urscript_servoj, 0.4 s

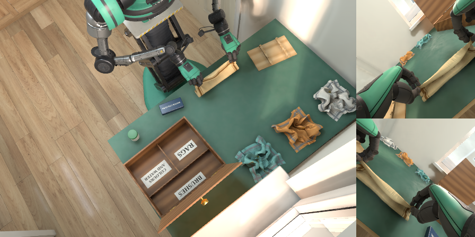R joints 4 25 -53 122 -25 -70 53, 372 -18 873, 26 0 -96, 95 15 26, 0, tips 16 41 122, 23 54 125, 6 54 124, -10 43 56, -22 42 51. L joints -21 43 -18 132 -5 -50 41, 373 190 872, 26 1 -97, -95 16 -25, 0, tips 16 -44 122, 23 -57 124, 6 -55 124, -10 -43 56, -22 -42 51. Torso joints 345. Base. Camera 946 -360 2203, -34 11 -93, 59 80 -12
servoj([0.0688, 0.4415, -0.9240, 2.1304, -0.4375, -1.2189, 0.9227]) # right
rq_move(255) # right
set_thumb([0.016, 0.041, 0.122]) # right
set_index([0.023, 0.054, 0.125]) # right
set_middle([0.006, 0.054, 0.124]) # right
set_ring([-0.010, 0.043, 0.056]) # right
set_little([-0.022, 0.042, 0.051]) # right
servoj([-0.3683, 0.7425, -0.3180, 2.2966, -0.0956, -0.8649, 0.7069]) # left
rq_move(255) # left
set_thumb([0.016, -0.044, 0.122]) # left
set_index([0.023, -0.057, 0.124]) # left
set_middle([0.006, -0.055, 0.124]) # left
set_ring([-0.010, -0.043, 0.056]) # left
set_little([-0.022, -0.042, 0.051]) # left
set_torso([0.345])
set_base([0.000, 0.000, 0.0000])

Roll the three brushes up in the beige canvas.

servoj([-0.0110, 0.4696, -0.9716, 2.0941, -0.6344, -1.1212, 1.0472]) # right
set_thumb([0.016, 0.046, 0.120]) # right
set_index([0.022, 0.051, 0.123]) # right
set_middle([0.005, 0.052, 0.123]) # right
set_little([-0.021, 0.041, 0.051]) # right
servoj([-0.5148, 0.6724, -0.2927, 2.2636, -0.3132, -0.6984, 0.7746]) # left
set_thumb([0.016, -0.047, 0.121]) # left
set_index([0.023, -0.056, 0.124]) # left
set_middle([0.006, -0.053, 0.123]) # left
set_little([-0.021, -0.042, 0.051]) # left
set_base([0.000, 0.000, 0.0002])
